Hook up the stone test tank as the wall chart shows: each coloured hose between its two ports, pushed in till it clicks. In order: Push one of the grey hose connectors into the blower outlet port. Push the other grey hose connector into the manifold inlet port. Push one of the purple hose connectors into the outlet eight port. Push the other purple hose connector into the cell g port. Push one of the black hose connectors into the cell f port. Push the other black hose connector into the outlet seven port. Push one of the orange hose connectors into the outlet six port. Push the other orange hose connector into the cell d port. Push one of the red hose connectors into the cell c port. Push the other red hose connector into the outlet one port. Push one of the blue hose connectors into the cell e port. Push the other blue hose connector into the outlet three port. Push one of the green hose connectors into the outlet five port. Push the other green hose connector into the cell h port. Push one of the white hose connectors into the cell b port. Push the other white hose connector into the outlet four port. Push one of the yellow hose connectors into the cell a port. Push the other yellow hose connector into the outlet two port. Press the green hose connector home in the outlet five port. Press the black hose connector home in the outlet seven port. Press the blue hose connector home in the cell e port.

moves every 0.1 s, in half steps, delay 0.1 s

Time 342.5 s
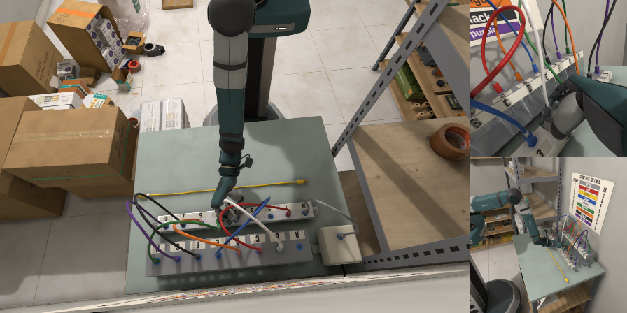C564 R495694289550551430419499442000t519536605i520553607m506545563e494586371

R502526506
R501528504
R501526504
R502528506504500499500
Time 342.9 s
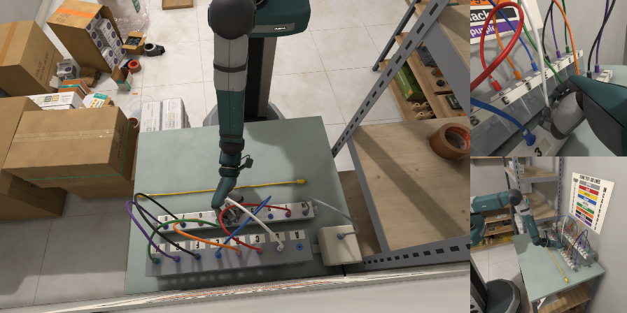C564 R495695289549551430419499442000t519536605i520552607m506545563e494587370

hold
R502528506
hold
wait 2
R502520506t500512495i501491495m500500501
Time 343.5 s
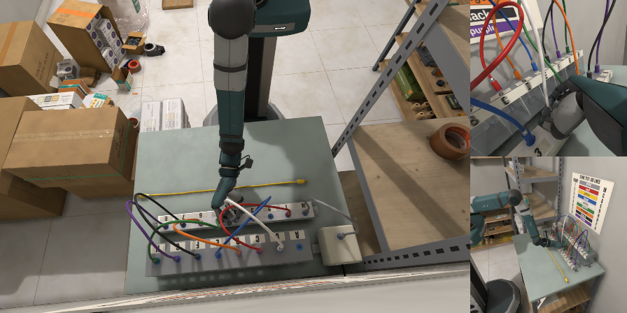C564 R495695288549551430419499442000t519536605i520552606m506545563e494588370

R501512504t499505498i500498498m500499505
R501506504t499498501i499507501m500501507
R503502503t498496502i498510501m500499509
R504500501t498495502i498510502m500499507
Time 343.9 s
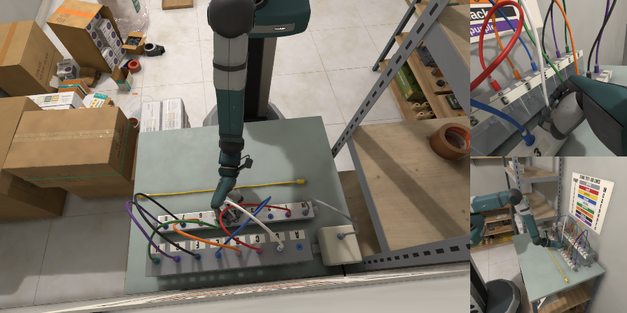C564 R495695289549552431419500442000t519534606i520555606m506545569e494587371

R506498500t499497501i498509502m500499504
Rt500499500i498507501
R504500501
Ri499504500
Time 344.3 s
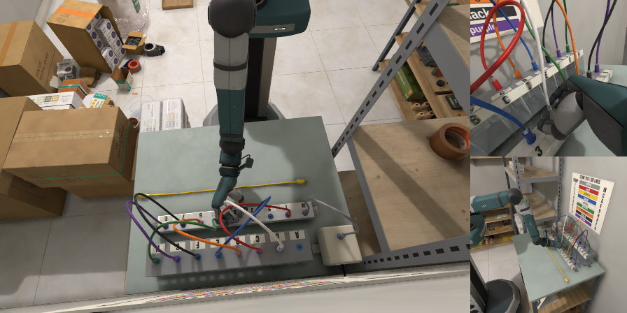C564 R495695289550552431419500442008t518531607i518563608m506543574e494586371

R500498500500500500500t500500499
R499498502i499503500
R490492515500502500500i499502500
R484484532500504500500
R488472551
